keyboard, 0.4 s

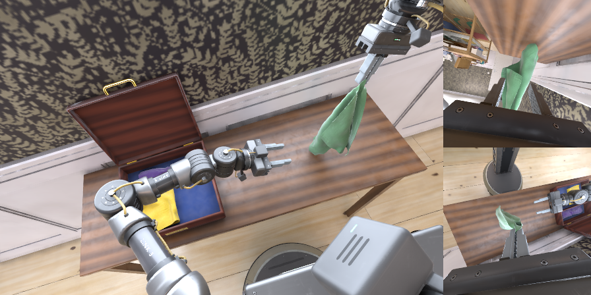R 288 490 451, -28 92 -27, -92 -34 -20, 2. L 99 724 372, 91 34 24, -26 0 97, 49. Base. Camera 883, -13 86 49, 99 15 0

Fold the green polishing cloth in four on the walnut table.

-
